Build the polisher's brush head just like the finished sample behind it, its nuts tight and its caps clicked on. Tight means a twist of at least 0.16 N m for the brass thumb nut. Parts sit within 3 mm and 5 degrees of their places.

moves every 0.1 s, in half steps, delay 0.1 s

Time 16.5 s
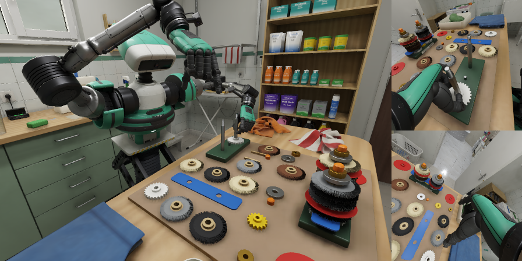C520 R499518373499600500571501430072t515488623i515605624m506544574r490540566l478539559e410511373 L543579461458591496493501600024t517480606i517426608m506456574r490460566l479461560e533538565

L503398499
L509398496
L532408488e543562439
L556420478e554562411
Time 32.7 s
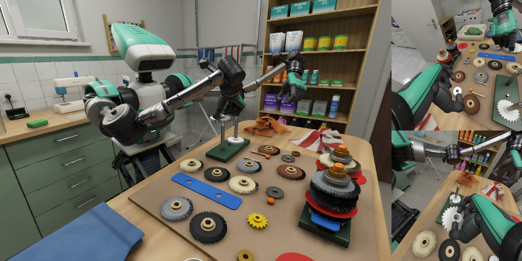C520 R518552418467591527563500577014t518526607i517566608m506545563r490542556l478542551e446543381 L584548443458591497494500600024t517480606i517426608m506456574r490460566l479461560e551546515

R505502521
R508504539
R512506557501498498500
R518510571
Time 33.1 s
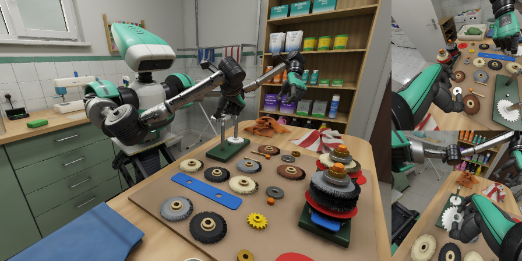C520 R520553426467591527563500578014t518526607i517566608m506545563r490542556l478542551e448544383 L584548443458591497494500600024t517480606i517426608m506456574r490460566l479461560e551546515

R518512574500498500500
R515512563
R511512547
R504518525
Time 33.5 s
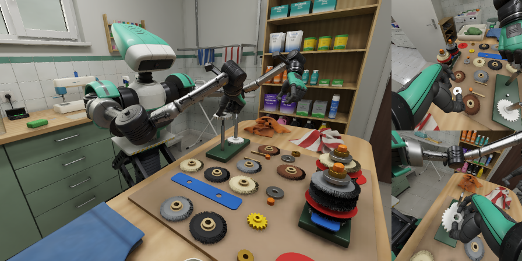C520 R523555439467591526562500578014t518526607i517566608m506545563r490542556l478542551e452546388 L585548443458591497494500600024t517480606i517426608m506456574r490460566l479461560e551546515

R500524509e497506496
R500528500
R501528498
R500530500
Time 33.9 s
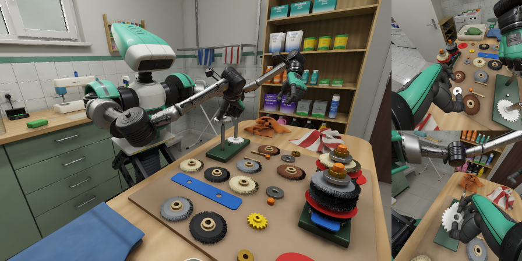C520 R524561440467591527562500578014t518526607i517566608m506545563r490542556l478542551e451548387 L584548443458591497494500600024t517480606i517426608m506456574r490460566l479461560e551546515

R500528500
R500528500
R500530500
R498538499
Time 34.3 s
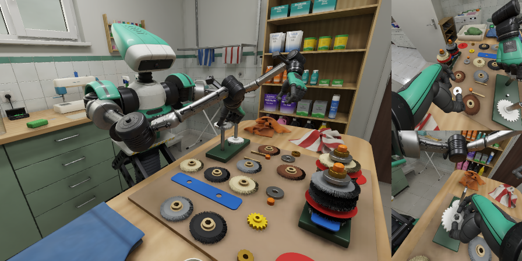C520 R524568440467591527562500578014t518526607i517566608m506545563r490542556l478542551e451552387 L584548443458591497494500600024t517480606i517426608m506456574r490460566l479461560e551546515

R500548500
R500560500
R500568500
R500568500
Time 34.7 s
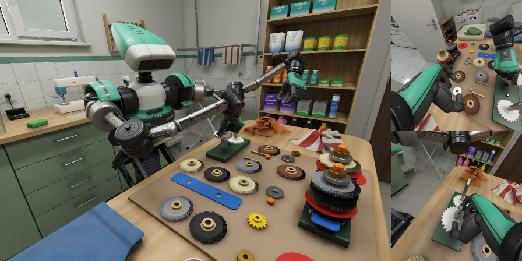C520 R524580440467591527562500578014t518526607i517566608m506545563r490542556l478542551e449559387 L584548443458591497494500600024t517480606i517426608m506456574r490460566l479461560e551546515

R500562500e491524500
R500548500
R500536500
R500524500498498499500
